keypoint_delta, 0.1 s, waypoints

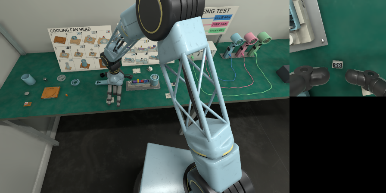R -171 761 559, 0 100 -1, -17 -1 -99, 23, tips 0 -24 158, 30 125 157, 0 21 160, -30 123 159. Camera 796, 0 83 55, 100 0 0

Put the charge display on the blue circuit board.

R500506500500500494500500503t500500499i500500500m500499500r500502499
